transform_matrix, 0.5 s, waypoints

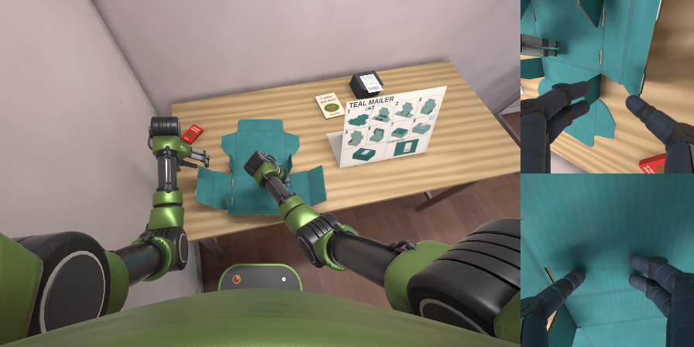R 512 -56 801, 17 2 -98, 4 100 3, 47, tips 0 -33 146, 12 32 147, -12 31 147. L 525 229 939, 3 -49 -87, 1 87 -49, 38, tips 0 29 145, 12 -26 146, -12 -26 146. Base. Head 0 64. Camera 89 3 1747, 44 0 -90, 0 -100 0
right matrix: -0.984 0.044 0.172 0.512 0.049 0.999 0.022 -0.056 -0.171 0.030 -0.985 0.801; gripper: 0.047; thumb: 0.000 -0.033 0.146; index: 0.012 0.032 0.147; middle: -0.012 0.031 0.147
left matrix: -1.000 0.006 0.029 0.525 -0.009 0.870 -0.493 0.229 -0.028 -0.493 -0.870 0.939; gripper: 0.038; thumb: 0.000 0.029 0.145; index: 0.012 -0.026 0.146; middle: -0.012 -0.026 0.146
base: 0.000 0.000 0.000
head: -0.001 1.117

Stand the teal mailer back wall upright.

right matrix: -0.985 0.041 0.166 0.509 0.049 0.998 0.042 -0.059 -0.164 0.049 -0.985 0.784; gripper: 0.052; thumb: 0.000 -0.036 0.148; index: 0.012 0.035 0.149
left matrix: -0.995 0.026 0.098 0.607 -0.001 0.964 -0.266 0.130 -0.102 -0.265 -0.959 0.886; gripper: 0.025; thumb: 0.000 0.020 0.144; index: 0.012 -0.019 0.145; middle: -0.012 -0.018 0.145
